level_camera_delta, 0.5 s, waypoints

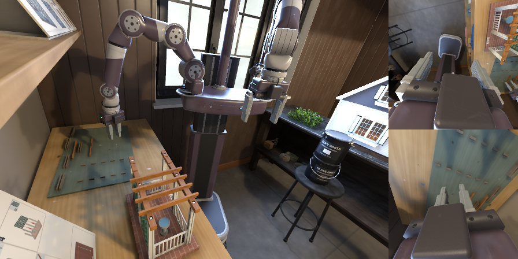R -338 452 733, 0 100 -1, -59 0 -81, 29. L 239 204 524, 0 100 0, -99 0 -14, 94. Base. Camera 1448, 5 46 89, 99 -11 0

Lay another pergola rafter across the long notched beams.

R386550613500558501500 L500500501 B500500500
